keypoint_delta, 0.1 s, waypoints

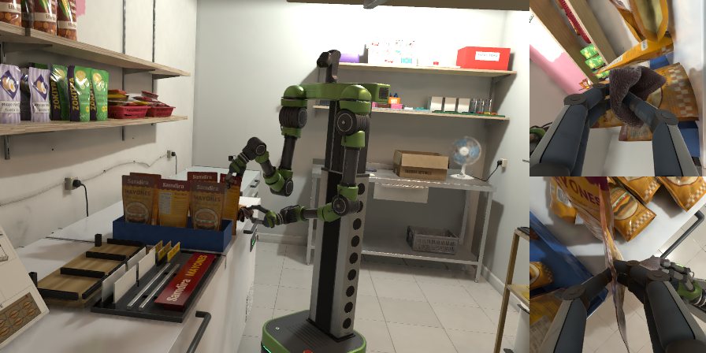R -142 400 2006, -29 91 31, 73 0 68, 0, tips 0 -9 147, 12 1 144, -12 4 148. L -46 539 2078, -95 -33 -2, -27 80 -53, 0, tips 0 11 145, 12 -7 147, -12 -5 147. Base. Camera 1477, 1 17 99, 100 -6 0

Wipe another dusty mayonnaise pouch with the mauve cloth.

R501497500498501500498501500t500521490i500491496m500484492 L455521483501496502499504497t500478488i500520489m500518491 B500500500
